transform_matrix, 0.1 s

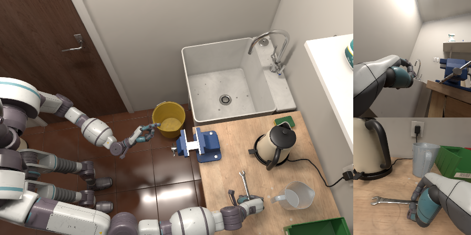R 1034 -292 879, 9 44 -89, 98 -21 -1, 0, tips 24 42 133, 27 69 135, 9 54 88. L 611 131 826, 97 -19 -18, -26 -68 -69, 0, tips 45 -96 117, 40 -136 150, 8 -50 80. Camera 729 -446 2256, 1 43 -90, 99 -14 -6
right matrix: 0.191 0.978 0.090 1.034 0.871 -0.211 0.443 -0.292 0.452 -0.006 -0.892 0.879; gripper: 0.000; thumb: 0.024 0.042 0.133; index: 0.027 0.069 0.135; middle: 0.009 0.054 0.088
left matrix: -0.003 -0.262 0.965 0.611 -0.711 -0.678 -0.186 0.131 0.703 -0.687 -0.184 0.826; gripper: 0.000; thumb: 0.045 -0.096 0.117; index: 0.040 -0.136 0.150; middle: 0.008 -0.050 0.080

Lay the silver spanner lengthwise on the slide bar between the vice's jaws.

right matrix: 0.192 0.977 0.089 1.035 0.871 -0.211 0.443 -0.292 0.452 -0.007 -0.892 0.877; thumb: 0.024 0.047 0.131; index: 0.028 0.063 0.133; middle: 0.009 0.054 0.085
left matrix: -0.002 -0.262 0.965 0.611 -0.711 -0.678 -0.186 0.131 0.703 -0.687 -0.185 0.825
